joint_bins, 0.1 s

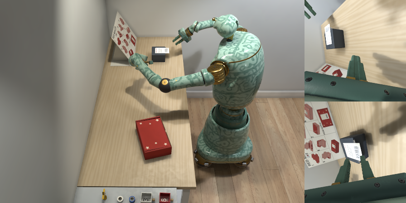R joints 85 58 -71 122 72 -69 -31, 587 -178 146, 66 35 -67, -58 -32 -75, 26. L joints 86 38 -60 66 138 -96 55, 647 182 135, 5 -71 -71, -4 70 -71, 0. Torso joints 208. Base. Camera -221 1564 1389, 36 -61 -71, -87 -50 -2

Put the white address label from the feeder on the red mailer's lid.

113 130 131 131 97 145 134 61 128 128 128 128 128 128 128 0 128 128 128 128
